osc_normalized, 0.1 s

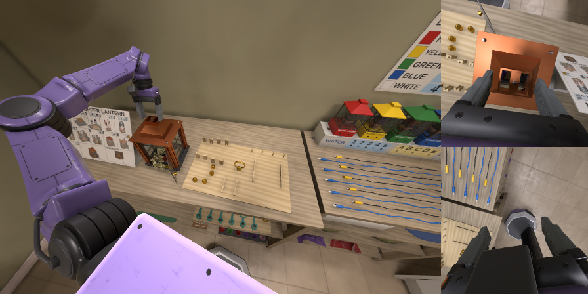R 462 -479 400, 0 0 -100, -71 -71 0, 94. L 448 531 286, -25 -8 -97, -27 96 -1, 75. Base. Head 26 50. Camera 119 34 693, 58 28 -77, 44 -90 0

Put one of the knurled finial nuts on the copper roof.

[0.000, 0.000, 0.000, 0.000, 0.000, 0.000, -1.00, 0.000, -0.035, 0.041, -0.013, -0.007, -0.049, -0.59, 0.000, 0.000, 0.000, 0.000, 0.000]
